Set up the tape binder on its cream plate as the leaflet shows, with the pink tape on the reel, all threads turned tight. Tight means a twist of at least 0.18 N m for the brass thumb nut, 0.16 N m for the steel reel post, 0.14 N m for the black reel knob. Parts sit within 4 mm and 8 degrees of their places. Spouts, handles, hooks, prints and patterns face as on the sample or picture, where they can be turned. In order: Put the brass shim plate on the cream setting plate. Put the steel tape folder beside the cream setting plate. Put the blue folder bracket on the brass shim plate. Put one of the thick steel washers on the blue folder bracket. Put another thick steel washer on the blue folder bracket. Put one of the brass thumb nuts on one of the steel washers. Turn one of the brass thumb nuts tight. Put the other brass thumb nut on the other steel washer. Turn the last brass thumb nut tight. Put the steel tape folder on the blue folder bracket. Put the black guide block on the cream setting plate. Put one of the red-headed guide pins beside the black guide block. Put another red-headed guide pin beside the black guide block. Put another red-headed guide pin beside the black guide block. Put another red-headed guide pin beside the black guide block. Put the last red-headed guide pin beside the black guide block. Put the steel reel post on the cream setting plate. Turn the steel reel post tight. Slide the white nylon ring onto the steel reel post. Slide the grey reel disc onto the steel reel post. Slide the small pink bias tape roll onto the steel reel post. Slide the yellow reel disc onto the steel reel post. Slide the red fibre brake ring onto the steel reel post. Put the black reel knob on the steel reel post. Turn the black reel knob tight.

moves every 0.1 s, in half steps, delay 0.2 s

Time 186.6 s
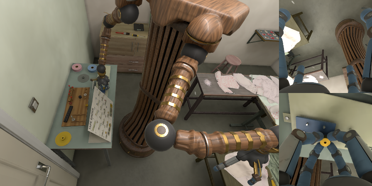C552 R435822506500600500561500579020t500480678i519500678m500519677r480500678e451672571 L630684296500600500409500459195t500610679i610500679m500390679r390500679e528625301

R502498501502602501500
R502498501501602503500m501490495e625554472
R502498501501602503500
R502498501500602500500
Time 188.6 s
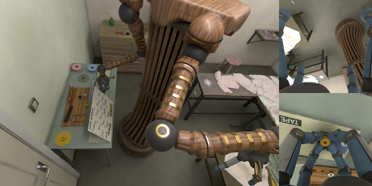C552 R435822506500600500461500408025t500478678i521501678m500522678r477500678e528710527 L631684296500600500409500459195t500610679i610500679m500390679r390500679e528625301

R500500500498394499500t500498500i504500500m500502500
R499500502500396500500m500501500
R499500502499396502500t500498501m500501501r499500500
R501500503497396501500
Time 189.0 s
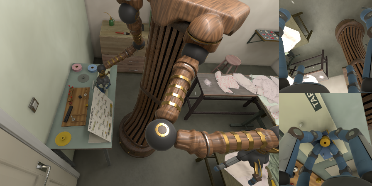C552 R435822506500600500531500405031t500475678i524501679m500525678r474500679e518704545 L631684296500600500409500459195t500610679i610500679m500390679r390500679e528625301

R501498503498396499500m500501501
R501498503500396500500e404452560
R501500503499396502500m500501500
R501500503498396499500
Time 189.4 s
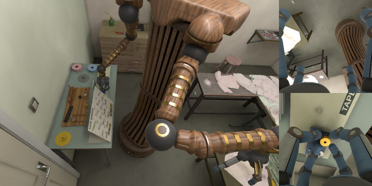C552 R435822506500600500590500457034t500473679i527501679m500526679r473500679e500694563 L631684296500600500409500459195t500610679i610500679m500390679r390500679e528625301

R501498503498396499500e379446530
R502498501498396499500
R502500501498398499500
R501500503500398500500e370448488
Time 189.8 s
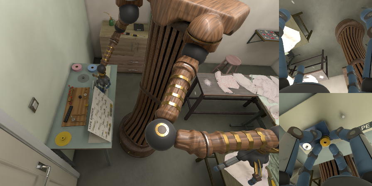C552 R435822506500600500589500545035t500473679i527501679m500527679r473500679e475682572 L631684296500600500409500459195t500610679i610500679m500390679r390500679e528625301

R501498503500396500500t500505500i495499500m500495500r505500500e373450474
R502498501498396499500
R502498501499420497500t500505500m500495500e403466462
R501498503501464498500t500505500i495500500m500494500r505500500
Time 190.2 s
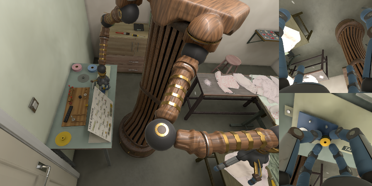C552 R435822506499600500529500596031t500476679i525500679m500526679r475500679e447671570 L631684296500600500409500459195t500610679i610500679m500390679r390500679e528625301

Rt500502499i497500499m500497499r503500499
Rt500505497i493500496m500492496r508500496
Rt500507495i491500494m500491494r510500494
R502500501500524500500t500507496i491501495r508500495
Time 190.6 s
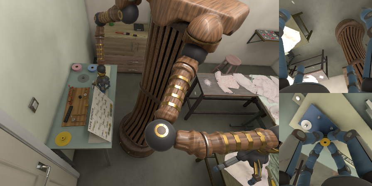C552 R435822506500600500503500600022t500479679i521500679m500520679r479500679e435666565 L631684296500600500409500459195t500610679i610500679m500390679r390500679e528625301

R502498501500566500500t500508496i490501495r509500495
R502498501500594500500t500508496i489500495m500491495r510499495
R504498502499602502500t500509496i488500494m500489495r512499494e627550531
R504498502499602502500
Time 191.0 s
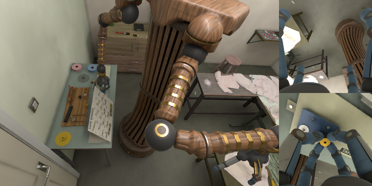C552 R435823506500600500535500594020t500480678i519500677m500519677r480501678e442669568 L630684296500600500409500459195t500610679i610500679m500390679r390500679e529625301

R502498501500602500500e632556502
R502498501502602501500t500509495m501490495
R502498501502602501500
R502498501502602501500
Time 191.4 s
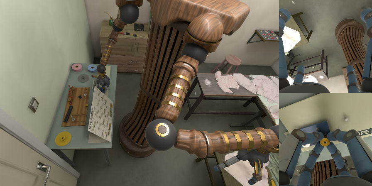C552 R435823506501600499591500541019t500480678i519500677m499519678r480500678e470680573 L631684297500600500409500459195t500610679i610500679m500390679r390500679e529625301

R502498501502600501500e613554450
R501498503500600500500
R501498503499602502500
R501498503502602501500
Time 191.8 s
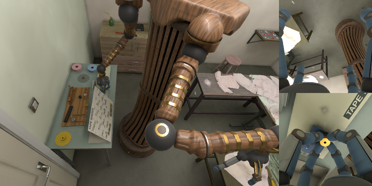C552 R435823506501600500593499464019t500480678i519500677m499519678r480500678e496692565 L631684296500600500409500459195t500610679i610500679m500390679r390500679e528625301

R501498503503600499500
R501498503502600501500
R501498503502602501500
R501498503500602500500
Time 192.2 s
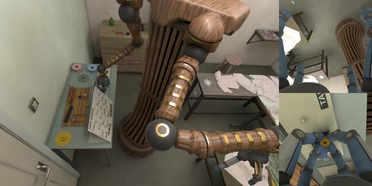C552 R435823506500600499540499408019t500480678i519500677m499519678r480500678e515702550 L631684296500600500409500459195t500610679i610500679m500390679r390500679e528625301

R501498503500602500500i489498494
R501498503501602498500t500504498i494499497m500494497r506499497
R501500503501602498500t500499500i499500500m500499500r500499500
R501500503500554500500i501500500m500501500r499500500
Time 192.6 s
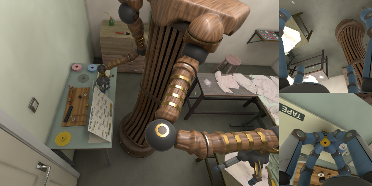C552 R435823505499600500463499407019t500480678i519500677m500519678r480501678e526708532 L631684296500600500409500459195t500610679i610500679m500390679r390500679e528625301

R501498503500472500500t500498500i501500500m500501500r498500500
R501500503501416498500t500498499i502500499m500502499r498500499
R501502503500398500500t500497500i503500500m500502500r497500500e470482570
R501502503500398500500t500497500i504500500m500504499r497500500
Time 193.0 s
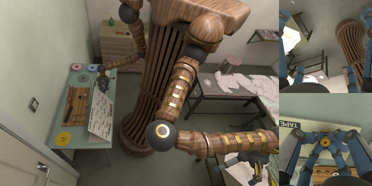C552 R435822505500600500450500413023t500478678i520500678m499521679r478501678e529711524 L631684296500600500409500459195t500610679i610500679m500390679r390500679e528625301

R499500502500400500500r497500500
R500498500500400500500r499500500
R499498502497400501500t500498501i502500501m500502501r499500501
R501500503498400499500i502500501r499499501
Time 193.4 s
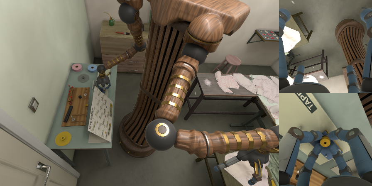C552 R435823506500600501526501404030t500475678i524500678m499525677r475501678e521706541 L631684296500600500409500459195t500610679i610500679m500390679r390500679e528625301

R501500503500400500500i502500501m501502501
R501500503497400501500t500499500i502500500
R501500503498400499500r499500500e409454558
R501500503500402500500i501500500
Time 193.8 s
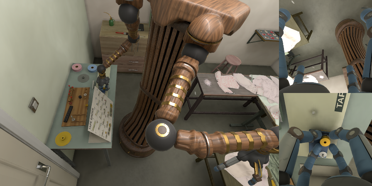C552 R435823506500600501587500450033t500474679i526500679m500527678r474500679e505697558 L631684296500600500409500459195t500610679i610500679m500390679r390500679e528625301

R502498501498402499500
R501498503498400499500
R501500503498400499500e383448521
R499500502498402499500
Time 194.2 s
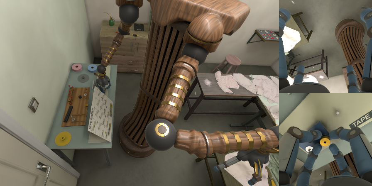C552 R435822506500600501597500525034t500473678i527500678m500527679r473500679e483686570 L631684296500600500409500459195t500610679i610500679m500390679r390500679e528625301

R502498501498402499500
R502498501500400500500t500504500i496500500m500496500r505500500
R501498503500400500500e380454468
R501498503498424499500t500504500i496500500m500495500r505500500
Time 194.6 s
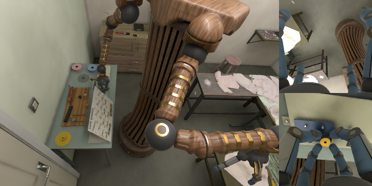C552 R435823506500600500552500585034t500473678i527500679m500527679r473500679e456675572 L631684296500600500409500459195t500610679i610500679m500390679r390500679e528625301

R502498501498466499500t500504500i495500500m500495500r505500500
Rt500499500m500495500r505500500
Rt500499500i499500500m500499500r502500499
Rt500503498i496500497m500496497r505500496
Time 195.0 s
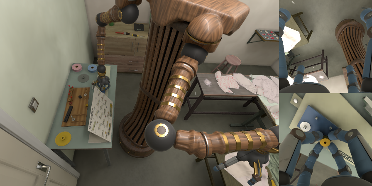C552 R435823506500600500510500600024t500478679i522500679m500522679r478500679e438668567 L630684296500600500409500459195t500610679i610500679m500390679r390500679e528625301

R502500501500522500500t500507497i492500495m499492495r509500494
R502500501500562500500m499493496r508500496e573530524
R502500501500590500500i491500496m499492496r509499496
R501498503500598500500t500507497i490500495m500490495r511499495e622548524
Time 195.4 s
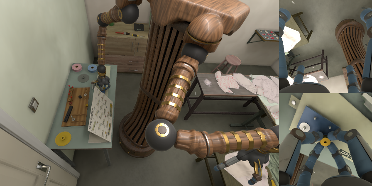C552 R435823506500600500523500597022t500479678i521500678m500520678r480500678e439668567 L631684296500600500409500459195t500610679i610500679m500390679r390500679e529625301

R501498503500598500500t500508496i488500494m500488494r513499493
R502500501502598501500t500509495i486500492m500486492r516499491
R502500501502598501500t500511494i485501491m500485491r517499490e623556484
R501498503501598503500i484501491r518499490
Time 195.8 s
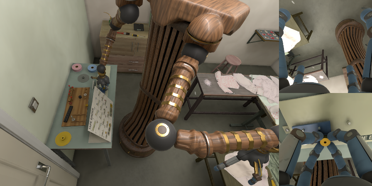C552 R435823506501600499583500555021t500479678i520500678m500519677r480500678e465678573 L631684297500600500409500459195t500610679i610500679m500390679r390500679e529625301

R501498503502598501500
R501498503500596500500
R501498503500596500500e599548442
R501498503502598501500i485505492m495485492r517494491
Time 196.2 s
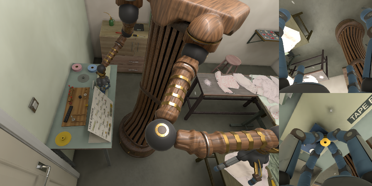C552 R435823505500600500598499483020t500480678i520498677m502519677r481503678e491690567 L631684296500600500409500459195t500610679i610500679m500390679r390500679e528625301

R501498503502584501500t500508496i489507494m493488494r515491492
R501498503502558501500t500506497i491508495m492490495r513490493
R501498503500540500500r513489493
R501498503500536500500t500508495i489508494m492488493r515490491
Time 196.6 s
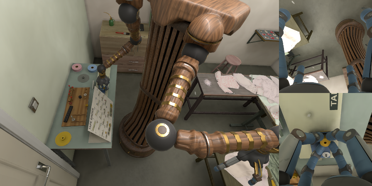C552 R435823506500600500567500425018t500481677i518497677m504519677r481505678e510699554 L631684296500600500409500459195t500610679i610500679m500390679r390500679e528625301

R501500503500536500500t500510494i488507493m493486492r517490490
R501500503500536500500i487507493m493485492r518490490
R501498503501536498500
R501498503501538498500
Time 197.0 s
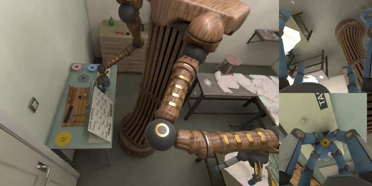C552 R435823506500600499543500410018t500481677i518499677m502519677r481503678e516702548 L631684296500600500409500459195t500610679i610500679m500390679r390500679e528625301

R501500503500538500500
R501500503500536500500i487508493m491486492r518489490
R501498503500536500500
R501498503500538500500i487510493r517488490
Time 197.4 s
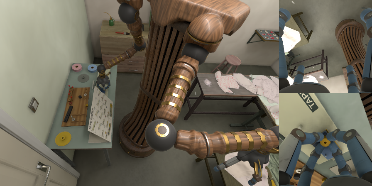C552 R435823506500600500520500402018t500481677i519498677m503518677r481503678e521705542 L631684296500600500409500459195t500610679i610500679m500390679r390500679e528625301

R501500503500538500500
R501500503500538500500i487511492m489485491r517487489
R501500503500530500500
R498500504500516500500i488511493m487486492r518486489
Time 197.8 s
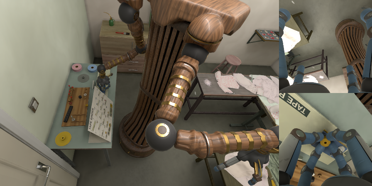C552 R435823506500600500490500401018t500480677i518497677m504518677r481504678e524707536 L631684296500600500409500459195t500610679i610500679m500390679r390500679e528625301

Rt500512494i491501496m487488493
hold
Rt500513493i492499496m486489493
Rt500507497i496500498m496494497r509496495
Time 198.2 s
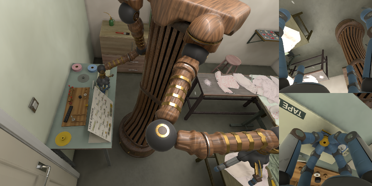C552 R435823505500600499480499402018t500479678i517506676m504517676r480504678e526708532 L631684296500600500409500459195t500610679i610500679m500390679r390500679e528625301

R499498506t500500499i500501500m501500500r501500500
Rt500499500i501501500m501501500r499500500
R500496504t500498500i501500500m499501500r498499500
R500496504t500498500i502500499m499501499r498498499
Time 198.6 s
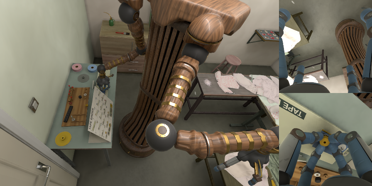C552 R435822505500600500480500402020t500479678i518506677m505519677r480506678e526708532 L631684296500600500409500459195t500610679i610500679m500390679r390500679e528625301

Rt500497500i502500499m499502499r498498499
R498486504500498500500t500498500i502500500r498498500
R499468502500496500500t500499500i502500500m499501499r498499500
R489452495500490500500i502499500m499501500
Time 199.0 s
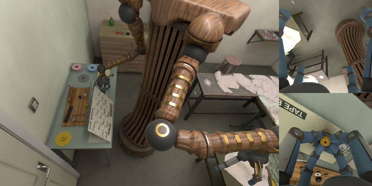C552 R435822506500600500480500402026t500476678i520506676m505522677r477504678e526708533 L631684296500600500409500459195t500610679i610500679m500390679r390500679e528625301

R468444480500478500500t500499500i504497501m498503501r498498500e479506506
R446450465500468500500t500498501i505496502m497504502r498497501e455518496
R430466457500466500500i504496502m497504502r498497501
R422482451501466498500t500498501i503497502r498498501
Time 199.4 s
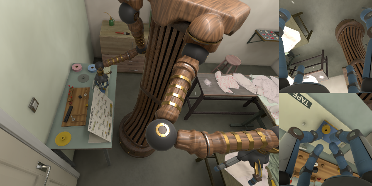C552 R430811503499600500492500400029t500475678i523504677m503523677r475503678e525707535 L631684296500600500409500459195t500610679i610500679m500390679r390500679e528625301

R421490448500466500500i502498501m499502501
R423492443500468500500
R429492439500468500500
R440494431499466502500
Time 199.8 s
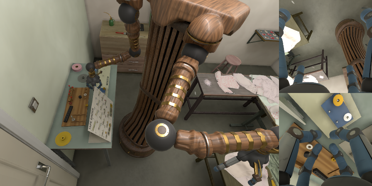C552 R415807493500600500515500401033t500473679i526501679m501526678r473500679e510714530 L631684296500600500409500459195t500610679i610500679m500390679r390500679e528625301

R453494422501466503500
R469492414501468503500
R484494410499468502500
R494500415500468500500
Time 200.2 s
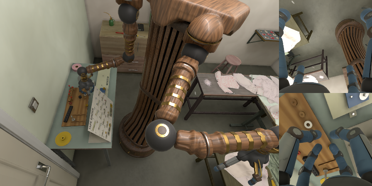C552 R401806474500600500543500410034t500473679i527500679m501527679r473500679e496719517 L631684296500600500409500459195t500610679i610500679m500390679r390500679e529625301

R499508424502468501500
R499514442499466502500
R500522467499466502500
R500520487499476502500
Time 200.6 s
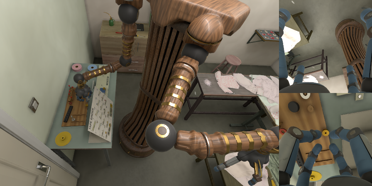C552 R399806458500600501561500421034t500473679i527500679m501527679r473500679e490721506 L631684296500600500409500459195t500610679i610500679m500390679r390500679e529625301

R501510498498490499500
R500500504498498499500
hold
hold
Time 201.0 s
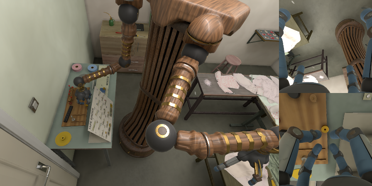C552 R399810453500600500575500433034t500473679i527500679m501527679r473500679e489722503 L631684296500600500409500459195t500610679i610500679m500390679r390500679e529625301

hold
hold
R500500504
hold
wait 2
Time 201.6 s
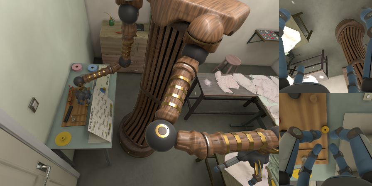C552 R399810453500600500575500433034t500473679i527500679m501527679r473500679e489722504 L631684296500600500409500459195t500610679i610500679m500390679r390500679e529625301

hold
Re489498508
Re481496520
Re481494522
Re481494522
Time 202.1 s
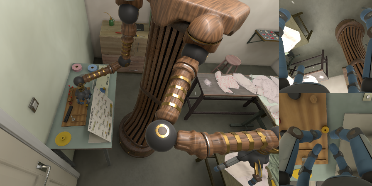C552 R399810453500600500574500433034t500473679i527500679m501527679r473500679e488722505 L631684296500600500409500459195t500610679i610500679m500390679r390500679e529625301

Re480494524
Re477494524
Re474490527
R499500502e470488530
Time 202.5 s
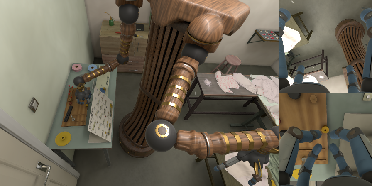C552 R399810453500600500574500433034t500473679i527500679m501527679r473500679e484720511 L631684296500600500409500459195t500610679i610500679m500390679r390500679e529625301

Re470488530
Re467486531
Re465484532
Re462482533
